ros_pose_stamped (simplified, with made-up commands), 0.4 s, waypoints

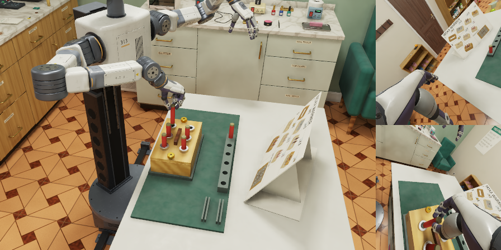R 417 -81 1053, 0 0 -100, 31 95 0, 10, tips 15 34 124, 24 57 125, 6 61 125, -10 43 56, -22 42 51. L 403 425 1193, 0 0 -100, -100 0 0, 96, tips 15 12 123, 21 -106 124, 4 -106 125, -13 -107 122, -28 -104 102. Base. Camera 1189 -981 1810, -50 64 -58, 78 62 2
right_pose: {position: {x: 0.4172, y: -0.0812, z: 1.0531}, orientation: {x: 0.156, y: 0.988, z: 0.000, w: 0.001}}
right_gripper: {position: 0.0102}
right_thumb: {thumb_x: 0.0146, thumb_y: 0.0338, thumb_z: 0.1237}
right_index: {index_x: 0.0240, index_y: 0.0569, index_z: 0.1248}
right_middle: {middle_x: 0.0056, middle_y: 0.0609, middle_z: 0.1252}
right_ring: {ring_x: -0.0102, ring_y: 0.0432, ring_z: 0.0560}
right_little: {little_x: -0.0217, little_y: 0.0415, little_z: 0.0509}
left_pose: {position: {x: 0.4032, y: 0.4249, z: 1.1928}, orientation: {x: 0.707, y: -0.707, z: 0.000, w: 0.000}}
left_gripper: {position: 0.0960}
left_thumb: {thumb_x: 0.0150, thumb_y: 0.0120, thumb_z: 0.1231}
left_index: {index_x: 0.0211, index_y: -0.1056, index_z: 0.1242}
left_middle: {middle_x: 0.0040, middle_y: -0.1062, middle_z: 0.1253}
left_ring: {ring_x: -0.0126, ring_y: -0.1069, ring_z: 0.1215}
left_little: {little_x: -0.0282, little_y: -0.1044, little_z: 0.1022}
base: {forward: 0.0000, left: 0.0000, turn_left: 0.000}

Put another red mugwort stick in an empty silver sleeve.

right_pose: {position: {x: 0.4163, y: -0.0811, z: 1.0403}, orientation: {x: 0.156, y: 0.988, z: 0.000, w: 0.001}}
right_gripper: {position: 0.0000}
right_thumb: {thumb_x: 0.0157, thumb_y: 0.0401, thumb_z: 0.1220}
right_index: {index_x: 0.0233, index_y: 0.0540, index_z: 0.1238}
right_middle: {middle_x: 0.0061, middle_y: 0.0567, middle_z: 0.1233}
right_ring: {ring_x: -0.0104, ring_y: 0.0426, ring_z: 0.0562}
right_little: {little_x: -0.0211, little_y: 0.0407, little_z: 0.0516}
left_pose: {position: {x: 0.4030, y: 0.4247, z: 1.1930}, orientation: {x: 0.707, y: -0.707, z: 0.000, w: 0.000}}
base: {forward: 0.0001, left: -0.0001, turn_left: 0.000}
